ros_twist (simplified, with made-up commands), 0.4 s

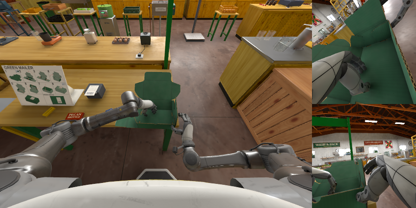R 445 -123 893, 76 43 -50, 66 -52 55, 68, tips 12 9 134, 25 94 136, 7 93 135, -11 94 131. L 547 47 818, 1 -1 -100, -46 89 -1, 40, tips 15 -26 133, 24 -82 135, 6 -80 135, -11 -82 131. Base. Head 0 52. Camera 127 -2 1463, 62 0 -78, 0 -100 0

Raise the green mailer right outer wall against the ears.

right_twist: {linear: {x: 0.003, y: 0.028, z: -0.008}, angular: {x: 0.03, y: 0.01, z: -0.02}}
right_gripper: {position: 0.070}
right_thumb: {thumb_x: 0.000, thumb_y: 0.000, thumb_z: 0.000}
right_index: {index_x: 0.000, index_y: 0.000, index_z: 0.000}
right_middle: {middle_x: 0.000, middle_y: 0.000, middle_z: 0.000}
right_ring: {ring_x: 0.000, ring_y: 0.000, ring_z: 0.000}
left_twist: {linear: {x: 0.000, y: 0.000, z: 0.000}, angular: {x: 0.00, y: 0.00, z: 0.00}}
left_gripper: {position: 0.044}
left_thumb: {thumb_x: 0.000, thumb_y: 0.000, thumb_z: 0.000}
left_index: {index_x: 0.000, index_y: 0.000, index_z: 0.000}
left_middle: {middle_x: 0.000, middle_y: 0.000, middle_z: 0.000}
left_ring: {ring_x: 0.000, ring_y: 0.000, ring_z: 0.000}
cmd_vel: {linear: {x: 0.000, y: 0.000}, angular: {z: 0.000}}
head: {pan: 0.00, tilt: 0.00}
